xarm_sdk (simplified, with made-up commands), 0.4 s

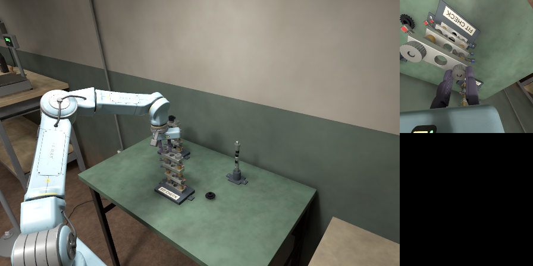R 584 143 200, 0 1 -100, -72 69 1, 24. Base. Camera -26 -592 767, 67 58 -47, 63 -77 -5
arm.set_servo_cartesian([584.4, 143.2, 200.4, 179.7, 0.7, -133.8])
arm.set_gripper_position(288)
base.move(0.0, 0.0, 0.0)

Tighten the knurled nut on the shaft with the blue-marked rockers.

arm.set_servo_cartesian([581.5, 145.6, 201.2, 179.9, 0.7, -134.7])
arm.set_gripper_position(427)
base.move(0.1, 0.0, 0.0)
